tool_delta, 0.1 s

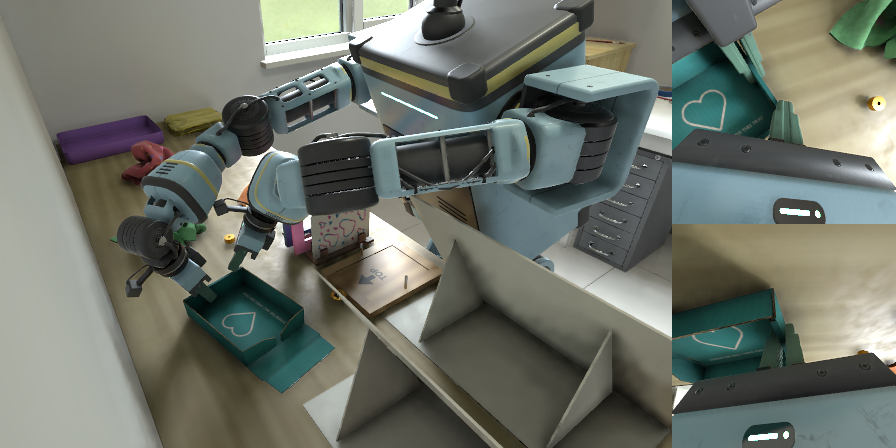R -292 609 697, 28 91 30, -73 0 68, 7. L -241 575 753, -53 85 -2, -2 0 100, 0. Base. Camera 1434, -2 54 84, 100 4 0

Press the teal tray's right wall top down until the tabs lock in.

R500500501500500500501 L499498497500498500500 B500500500
